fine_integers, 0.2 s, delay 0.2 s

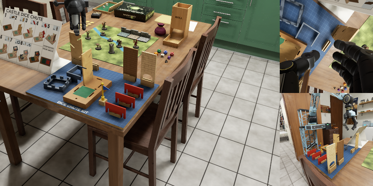R 791 -58 270, 11 5 -99, 90 43 12, 30, tips 0 -28 176, 30 25 178, 0 25 178, -30 25 178. Base. Camera -424 -832 855, 78 27 -57, 35 -93 5
79095,-5816,27006,16407,26033,1563,3001,0,-2794,17568,3034,2537,17831,0,2537,17808,-3035,2535,17832,0,0,0

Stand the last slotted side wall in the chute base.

83426,-1530,25234,20821,22426,1270,3009,0,-2788,17561,3034,2548,17826,0,2549,17802,-3034,2547,17826,-14,0,2
